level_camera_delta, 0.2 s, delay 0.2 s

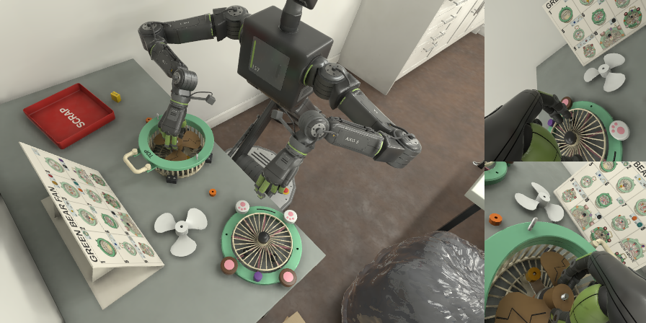R -129 880 739, 0 100 2, -35 2 -94, 32, tips 15 23 124, 24 70 125, 6 70 125, -10 40 63, -21 39 56. L 169 764 502, 0 100 0, 69 0 73, 54, tips 15 -12 124, 24 -81 125, 6 -81 125, -10 -40 66, -21 -39 60. Base. Camera 962, 9 79 60, 99 -12 0

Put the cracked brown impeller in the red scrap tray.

R500490500500500500485t502520494i499487497m499489496r500500495l500501497 L500500500t500500500i500499500m500500500r500500500l500500500 B500500500
